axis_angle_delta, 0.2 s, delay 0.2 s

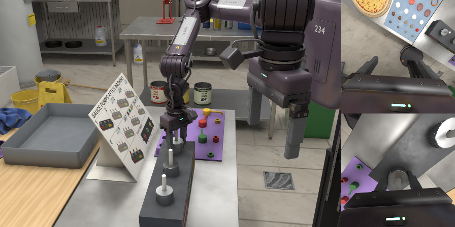R 438 -246 940, 0 0 -100, 91 42 0, 50. L 457 344 1296, 0 0 -100, 0 -100 0, 110. Base. Camera 774 817 1601, -26 -86 -44, -96 29 -2

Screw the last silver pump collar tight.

right position: -0.1 0.0 0.0; rotation: 0.00 0.00 -1.00 33.6; gripper: 4.0
left position: 0.0 0.0 0.0
base: 0.0 0.0 0.0
